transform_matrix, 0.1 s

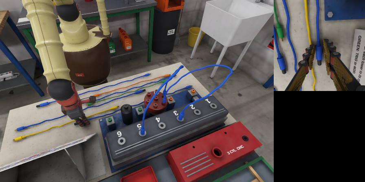R 599 157 22, -12 -5 -99, 92 38 -13, 22. Base. Camera 949 444 659, -65 -3 -76, -2 100 -2
matrix: -0.381 0.917 -0.119 0.599 0.925 0.377 -0.051 0.157 -0.002 -0.130 -0.992 0.022; gripper: 0.022
base: 0.000 0.000 0.000

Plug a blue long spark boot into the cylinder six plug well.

matrix: -0.380 0.917 -0.119 0.599 0.925 0.377 -0.052 0.157 -0.002 -0.130 -0.992 0.022; gripper: 0.000
